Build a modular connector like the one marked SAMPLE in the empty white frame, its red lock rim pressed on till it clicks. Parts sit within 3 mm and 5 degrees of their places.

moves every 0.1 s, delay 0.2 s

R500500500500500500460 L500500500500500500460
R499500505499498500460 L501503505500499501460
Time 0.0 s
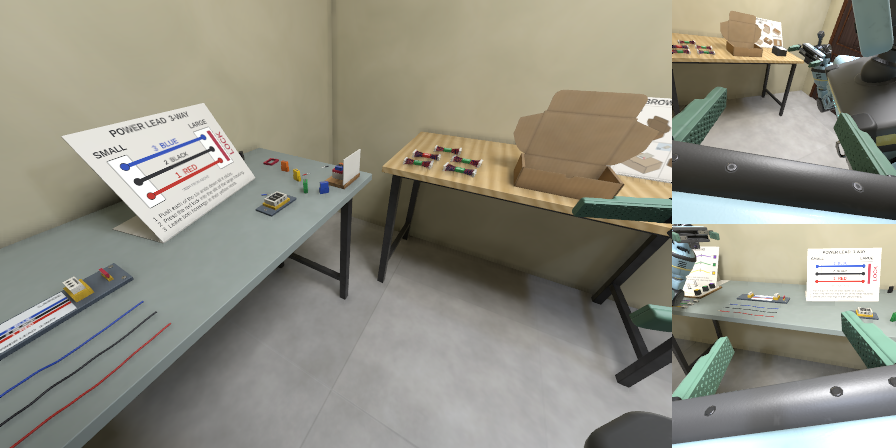C536 R561538291404507527525478594110e622604246 L430520258592508537537499407110e367581197

R497500512498496500460 L504507512499498502460
R491501523496492499467 L509513524497497505460
R484503533494489497500 L515519535496496507465
R478504537492488494500 L519521541497496508500
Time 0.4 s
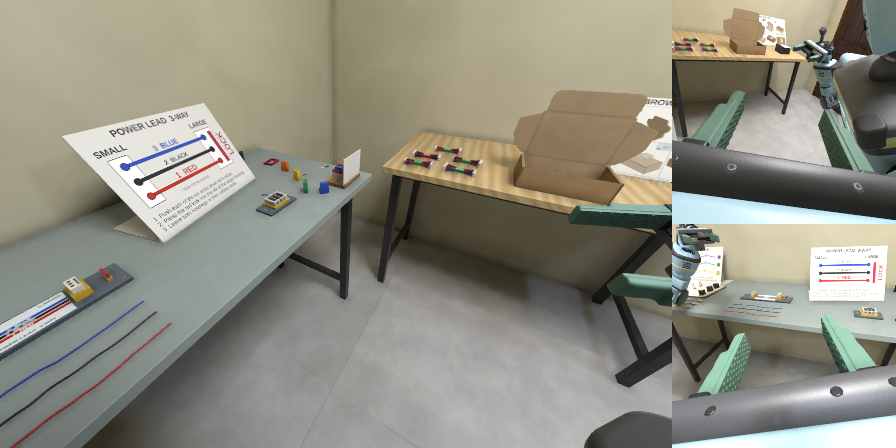C536 R560538294403507523521480596066e623603247 L432522261592510539539499408070e367580197

R474504535492488490500 L523520541497497509500e496484529
R473504529492490488500 L526518539498498509500
R477504523493494487500 L530516536498499508500
R481504517494497488500 L534515533498501508500
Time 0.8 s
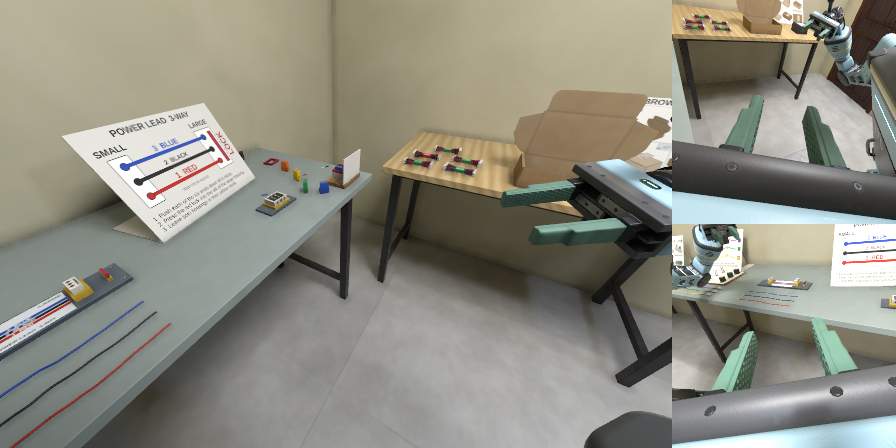C536 R550539309402519503501490600054e631588260 L440531278588524542543500410041e365572204

R485504513495498489500 L537514530498502509500
R488503511496499490500 L540514528498503510500
R490503510496500489500e491485522 L542514525498504510500
R489504510495501487500e483497528 L544515521498505510500
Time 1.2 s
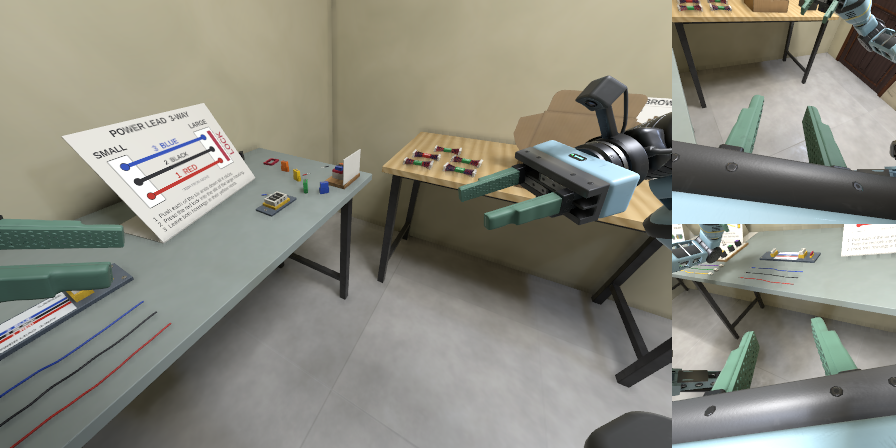C536 R543541315406534495495499600054e636566270 L453536290585534540541503409041e369569224

R488506512494504483500e475499535 L546517518498506511500
R488508514492508477500e467495541 L548519515497507512500
R492509514490513472500e470484537 L549522512497508513500
R500508513491519471500e478474527 L548524510496508514500
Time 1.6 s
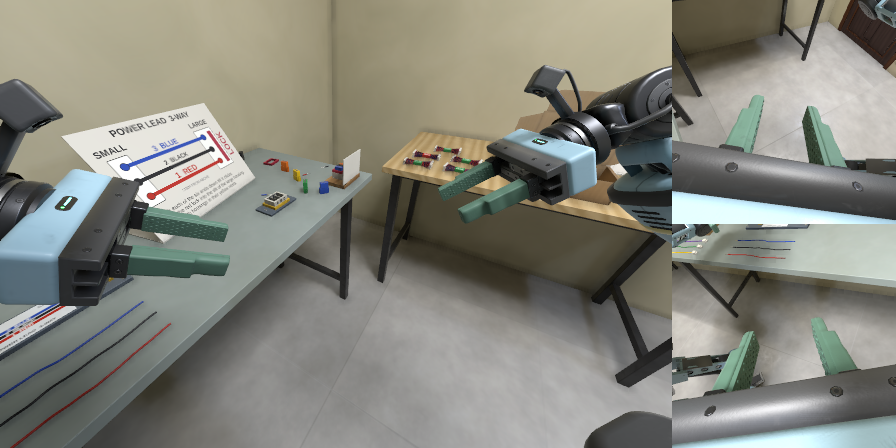C536 R538543321417555494499509600054e629562281 L474544300581550531532506406041e379566245

R508507510493525473500 L547527507496508516500
R514507506495529476500 L544530506495508517500
R516506503496532480500e499479503 L539533505495507517500
R518505500499534484500e505478497 L534535506495506518500
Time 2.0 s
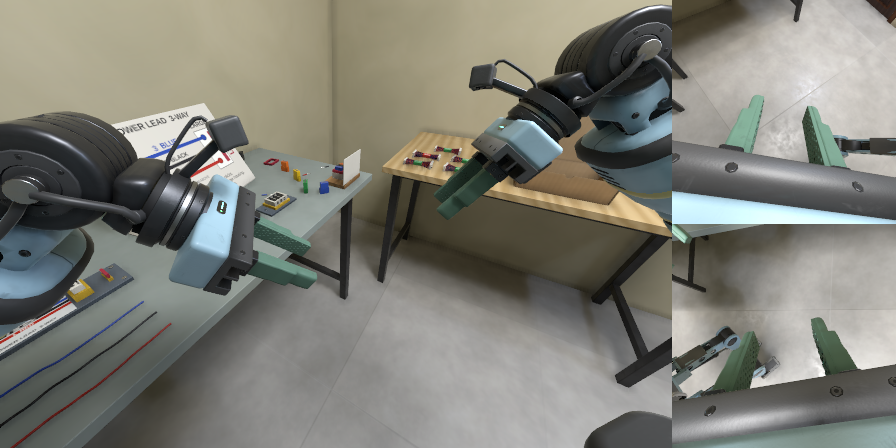C536 R539547326445584506534516593054e619554294 L494555304571568518519506402041e395560262

R519505495501534488500e509478492 L527533506495505518500
R518505491503534492500e511483490 L520529507495503516500
R516505490504532496500e511486489 L513522507496501513500
R513505490505527498500e509492491 L507515506498500509500
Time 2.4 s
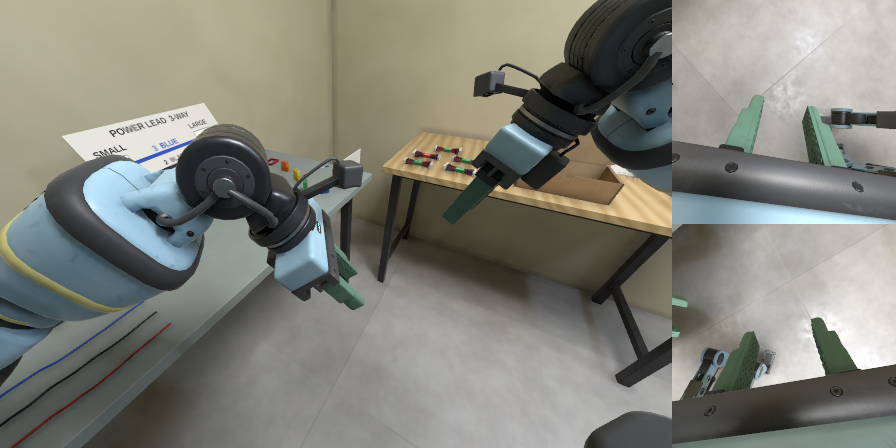C536 R545549325470593522572507569054e620544293 L506568306555583508510503401041e413554273

R509505491505520500500e507497493 L503508504499499505500
R505504493504514501500e503498496 L501504502
R503502496502508501500
hold
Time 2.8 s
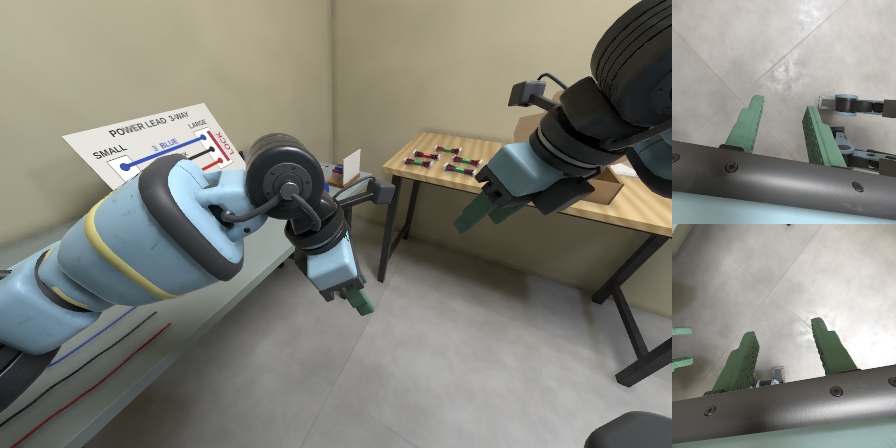C536 R551552321486591539594500533054e624541289 L510575309542591504510500400041e421551276

hold
R500500500500500500500
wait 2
B501499500
B506497501
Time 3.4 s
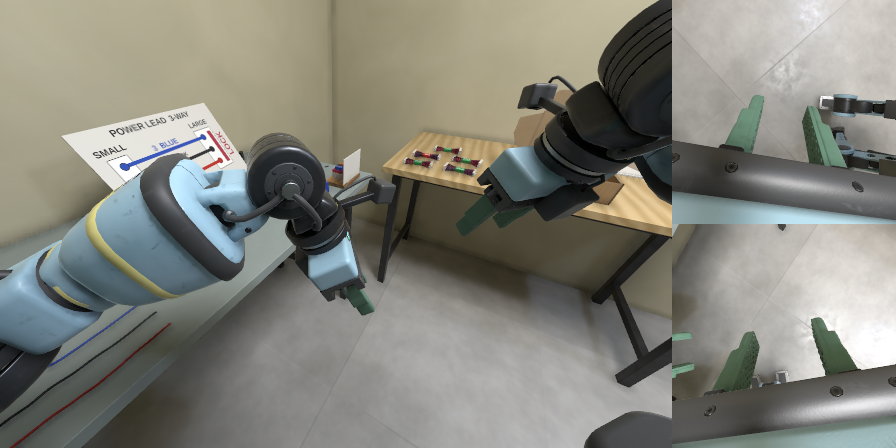C536 R552552320488591541596500528054e625540289 L510575309542591504510500401041e422551276

B513495503
B521491505
B529488507
B536485509
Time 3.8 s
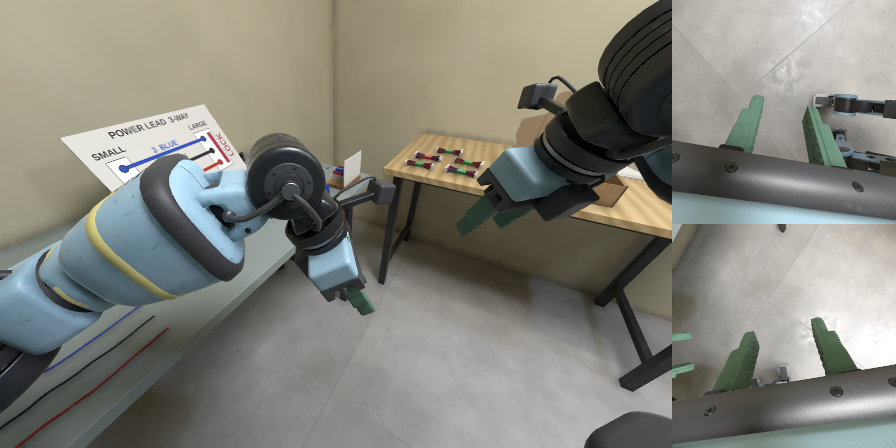C536 R552552320488590541596500528054e625540288 L510575309542591504510500401041e422552275

B542483510
B547480511
B552478512
B557476514
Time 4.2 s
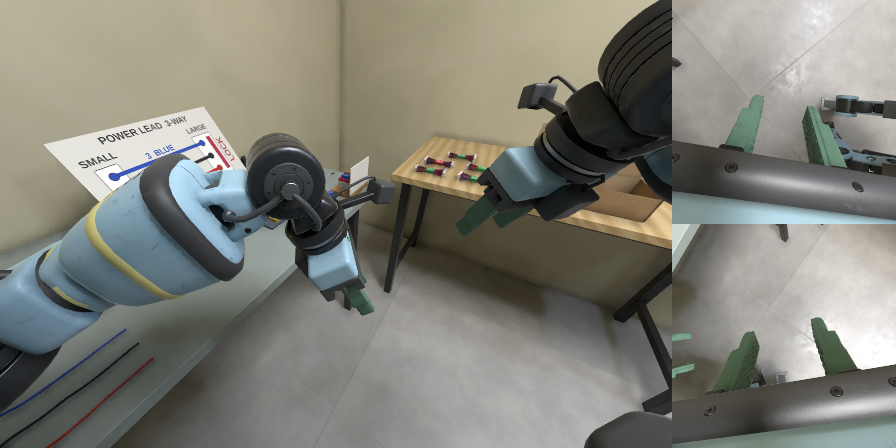C536 R552552320488590541596500528054e625540286 L510575309542591504510500401041e422552274

B561475515
B563474515
B565473515
B566473516
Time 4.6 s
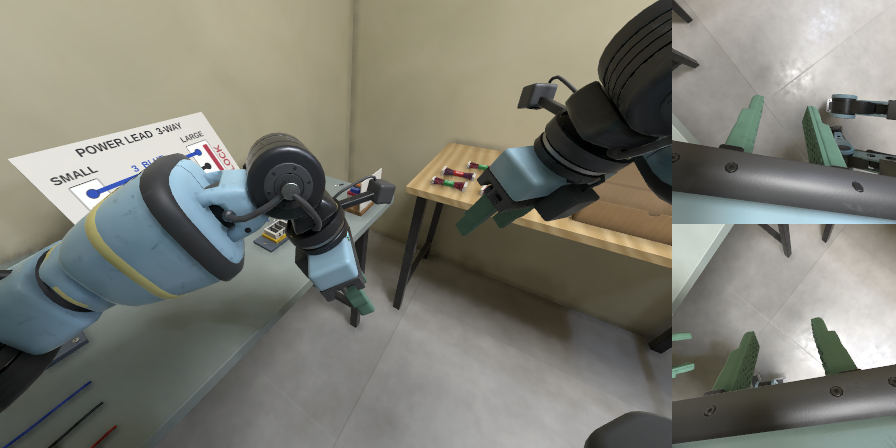C536 R552552320488590541596500528054e625540289 L510575309542591504510500401041e421551276

B567473516
B566473516
B564473515
B562474515
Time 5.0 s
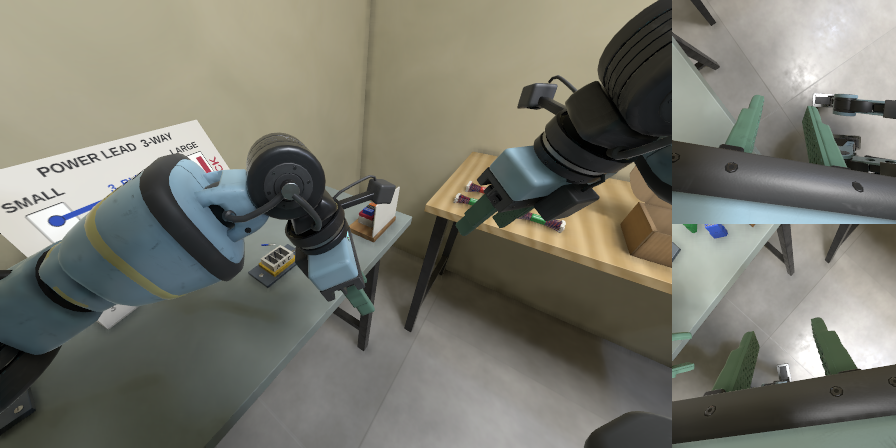C536 R552552320488591541596500528054e625540284 L510575309542591504510500401041e422551272

B559475514
B555477513
B550479512
B545482511
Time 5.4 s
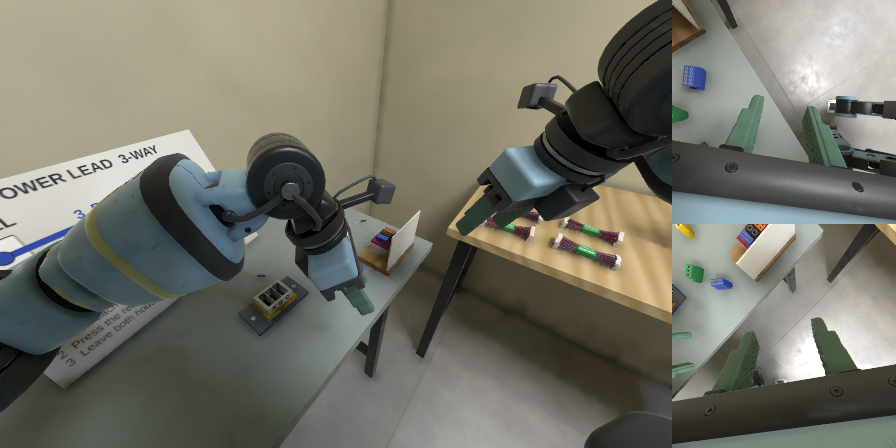C536 R552552320488591541596500528054e625540285 L510575309542591504510500401041e422551273

B539484509
B532486507
B525489506
R500499498 B518492505
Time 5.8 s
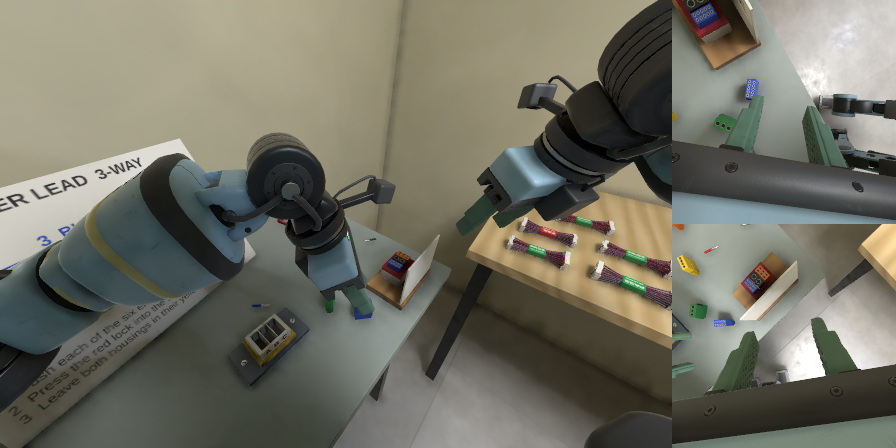C536 R552552320488591540596500528054e625540286 L510575308542591504510500401041e422551274

B510496503
hold
hold
hold
